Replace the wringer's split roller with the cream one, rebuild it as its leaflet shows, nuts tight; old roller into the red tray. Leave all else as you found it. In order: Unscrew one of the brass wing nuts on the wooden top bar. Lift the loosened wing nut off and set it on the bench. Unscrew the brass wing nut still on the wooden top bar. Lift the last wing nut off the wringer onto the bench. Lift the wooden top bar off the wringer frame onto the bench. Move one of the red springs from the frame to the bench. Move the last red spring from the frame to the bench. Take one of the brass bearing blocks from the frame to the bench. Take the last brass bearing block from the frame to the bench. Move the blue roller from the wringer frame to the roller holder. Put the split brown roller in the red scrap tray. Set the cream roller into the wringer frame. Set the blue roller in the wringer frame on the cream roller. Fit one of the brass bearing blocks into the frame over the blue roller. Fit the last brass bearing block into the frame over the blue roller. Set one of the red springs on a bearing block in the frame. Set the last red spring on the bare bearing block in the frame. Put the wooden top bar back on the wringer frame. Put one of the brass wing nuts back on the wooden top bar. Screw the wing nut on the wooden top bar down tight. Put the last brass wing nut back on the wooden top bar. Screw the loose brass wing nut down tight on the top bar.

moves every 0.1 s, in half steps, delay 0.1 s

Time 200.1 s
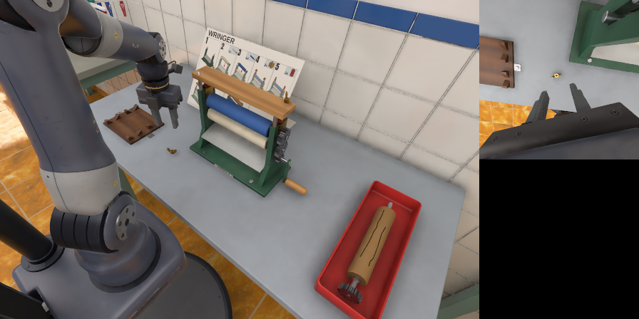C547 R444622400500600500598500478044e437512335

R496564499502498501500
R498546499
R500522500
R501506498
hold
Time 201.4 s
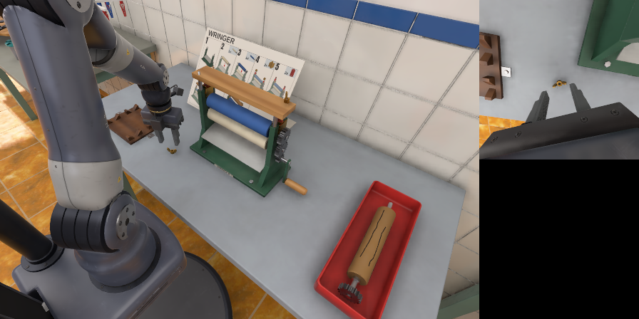C547 R444637401500600500598500479044e438516345

R501542498
R501534498
R501522498
R501510498
hold
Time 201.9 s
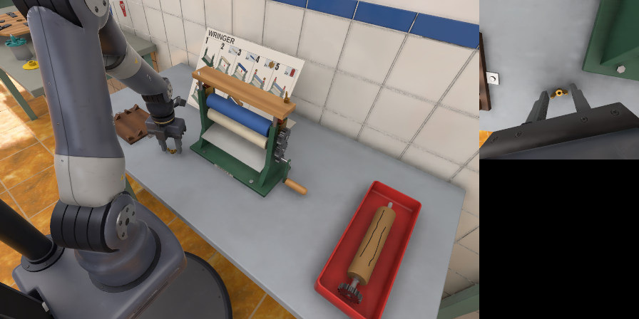C547 R444646401500600500598500479044e439519351

hold
hold
R500498500500498500460
R500498500500498500460
R501500498500500500461
hold
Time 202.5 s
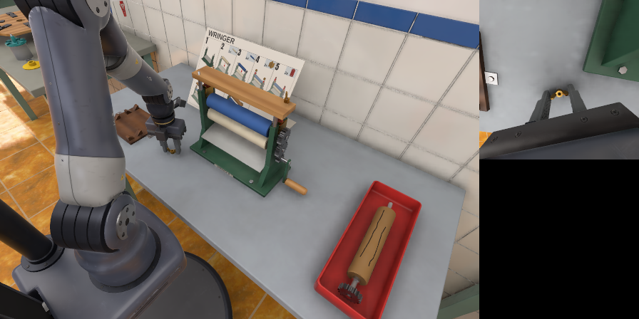C547 R444646401500600500598500480034e439519352

R501490498
R501474498
R501452498500502500500
R501432498500504500500
R503418499500504500500
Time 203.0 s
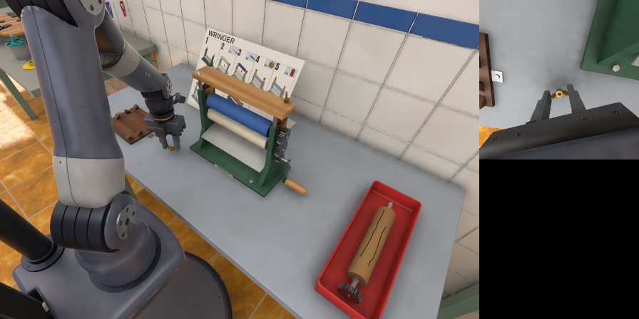C547 R444639401500600500598500479034e438515344

R504408501500504500500
R507402500500506500500
R509398501500506500500
R511398502498504499500
R515400503498504499500
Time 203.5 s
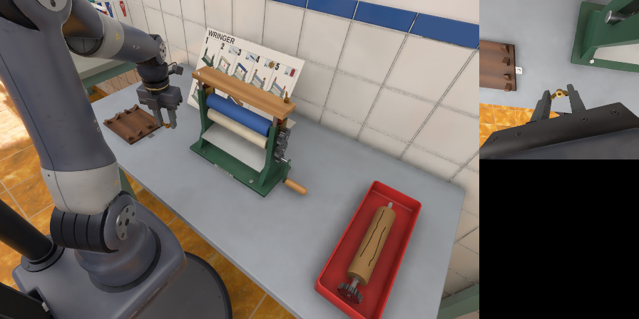C547 R445613401500600501597500474034e436510328

R520400506500506500500
R526402508499506502500
R534404511499506502500
R540410512500506500500
R549418516
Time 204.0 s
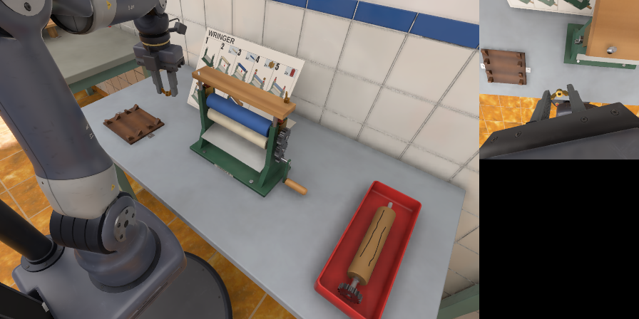C547 R452586404500600500595500469034e436509322

R559428520498504499500
R565446522498506499500
R568464524
R559482520500504500500
R540496512
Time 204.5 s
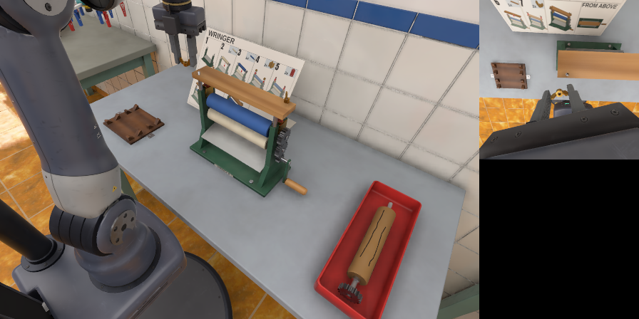C547 R468570409500600500594500465034e441511330

R521502505
R509502501
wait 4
R499500497
hold
hold
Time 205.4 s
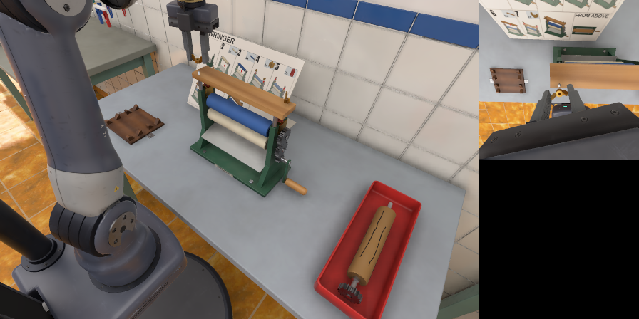C547 R472571411500600500593500464034e442512332

hold
R498514499
R500530500
R500528500
R501520498
R501514498
